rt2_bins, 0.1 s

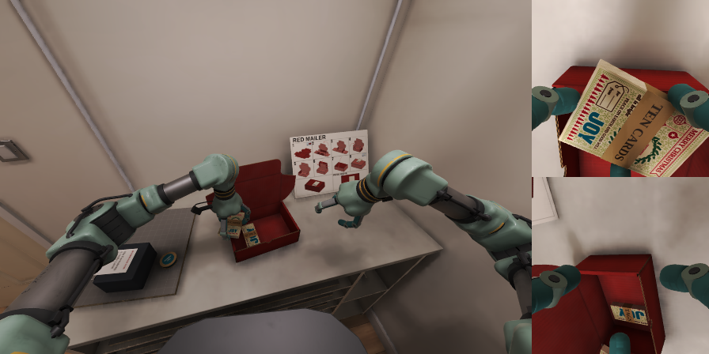R 461 -244 220, 43 17 -89, -82 49 -30, 69, tips 0 -42 146, 36 21 147, -37 21 147. L 500 78 127, -1 1 -100, 67 75 0, 74, tips 0 48 147, 37 -21 146, -39 -22 146. Base. Camera 113 -9 634, 79 -7 -62, -9 -100 0

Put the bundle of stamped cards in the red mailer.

0 128 128 128 128 128 128 132 128 128 128 128 128 128 128 128 128 136 107 128 127 127 138 147 128 128 128 128 128 128 128 128 128 128 128 128
